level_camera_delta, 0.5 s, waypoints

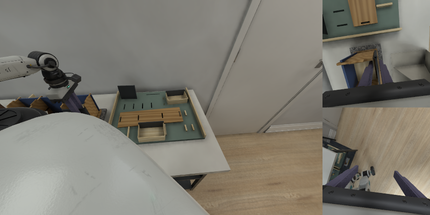R 455 241 -151, 0 100 0, 37 0 -93, 128. L -409 433 401, 0 100 0, 9 0 -100, 23. Base. Head 43 45. Camera 1361, 0 71 71, 100 0 0

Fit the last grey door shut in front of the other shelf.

R500500500 L503408503500500500500 B500500500 E499500
